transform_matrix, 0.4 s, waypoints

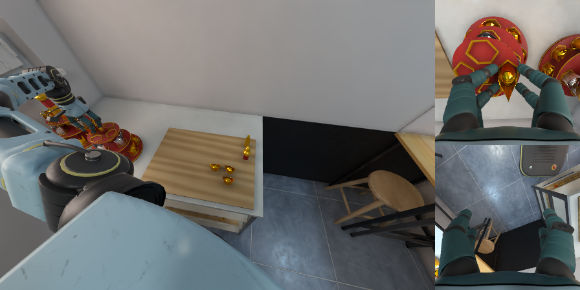R 299 -367 1062, 0 0 -100, 0 100 0, 112, tips 19 -66 131, 19 66 131, -19 66 131, -19 -66 131. L 156 768 937, 0 0 -100, -37 93 0, 29, tips 19 23 131, 19 -23 131, -19 -22 131, -19 22 131. Base. Head 36 52. Camera 112 45 1396, 50 36 -79, 59 -81 0
right matrix: -1.000 0.000 0.004 0.299 0.000 1.000 0.003 -0.367 -0.004 0.003 -1.000 1.062; gripper: 0.112; thumb: 0.019 -0.066 0.131; index: 0.019 0.066 0.131; middle: -0.019 0.066 0.131; ring: -0.019 -0.066 0.131
left matrix: -0.929 -0.370 -0.002 0.156 -0.370 0.929 0.002 0.768 0.001 0.002 -1.000 0.937; gripper: 0.029; thumb: 0.019 0.023 0.131; index: 0.019 -0.023 0.131; middle: -0.019 -0.022 0.131; ring: -0.019 0.022 0.131
base: 0.000 0.000 0.000
head: 0.627 0.907

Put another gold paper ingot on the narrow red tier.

right matrix: -1.000 0.000 0.005 0.299 0.000 1.000 0.003 -0.367 -0.005 0.003 -1.000 1.062
left matrix: -0.940 -0.341 -0.002 0.160 -0.341 0.940 0.002 0.758 0.001 0.003 -1.000 0.986; gripper: 0.043; thumb: 0.019 0.030 0.131; index: 0.019 -0.030 0.131; middle: -0.019 -0.030 0.131; ring: -0.019 0.030 0.131
head: 0.626 0.908
